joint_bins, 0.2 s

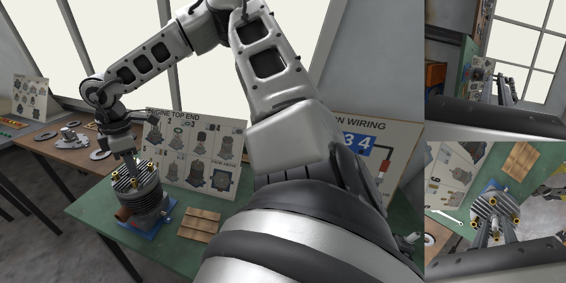R joints -43 141 32 105 -58 62 158, 437 -251 217, 0 0 -100, -87 48 0, 27. L joints 14 46 -2 84 -47 72 9, 480 269 220, 36 -93 0, 0 0 100, 13. Torso joints 484. Base. Head -60 34. Camera 84 -77 525, 41 -72 -57, -87 -50 0

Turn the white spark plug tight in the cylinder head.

133 128 129 127 132 134 126 63 128 128 128 128 128 128 128 29 128 128 128 128 128 128
